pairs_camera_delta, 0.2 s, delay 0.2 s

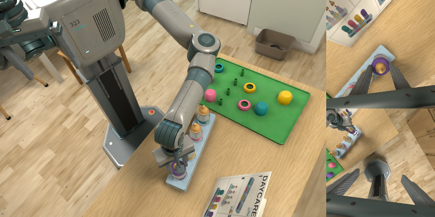R -312 -113 682, 15 55 82, -98 22 3, 128. L 54 215 892, 14 55 82, -90 42 -12, 50. Base. Camera 998, -14 -55 -82

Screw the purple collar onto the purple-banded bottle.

R: position x=+0 y=+0 z=+0 rotation rx=+0.0 ry=-0.1 rz=+0.0 | L: position x=+0 y=+2 z=+3 rotation rx=+8.7 ry=+34.6 rz=+51.8 grip=-10 | base forward=+0 left=+0 turn_left=+0.0
